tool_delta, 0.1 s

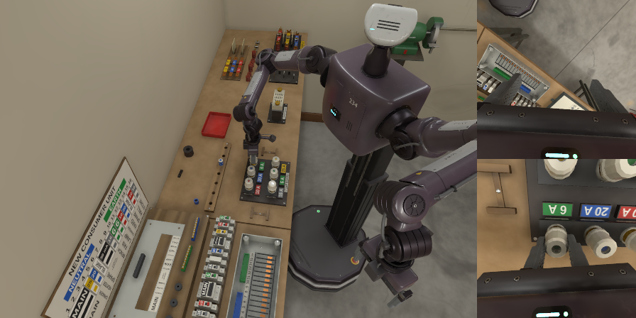R 11 1170 965, 0 100 0, -5 0 -100, 33. L 283 779 261, 0 100 0, 43 0 -90, 110. Base. Camera 1249, -4 77 63, 100 5 0

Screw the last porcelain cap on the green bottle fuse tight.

R501500499500500502515 L500500500500500500500 B500500500
